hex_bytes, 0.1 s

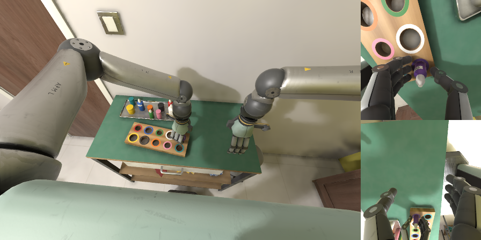R 236 551 269, 0 100 -1, -9 -1 -100, 105, tips 0 -62 145, 23 60 147, 0 60 147, -23 60 147. L 8 638 331, 1 100 0, 59 -1 81, 40, tips 0 29 146, 23 -27 147, 0 -28 147, -23 -28 147. Base. Head 5 56. Camera 1492, 0 83 56, 100 0 0

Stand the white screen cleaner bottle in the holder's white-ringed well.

80080080080080080029B8008008008008008008008008008008008008007FF7A4800800800AFC800800800800800800800800800800800800800800800800800
